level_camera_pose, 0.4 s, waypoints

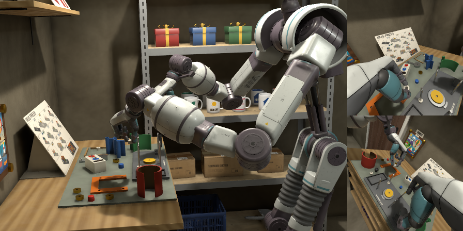R -63 403 1844, 0 100 0, -86 0 -51, 30, tips 24 23 135, 24 93 137, 8 54 93. L -195 448 1623, 15 91 39, 93 1 -38, 5, tips 21 -38 154, 24 -72 156, 8 -55 83. Base. Camera 623, -1 22 98, 100 3 0
R484601711500600500414500449030t500500500i500500500m500500500 L451612656515591539593501462005t500500500i500500500m500500500 B500500500

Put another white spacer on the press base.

L481612670527590534577501436000t501493498i501507498
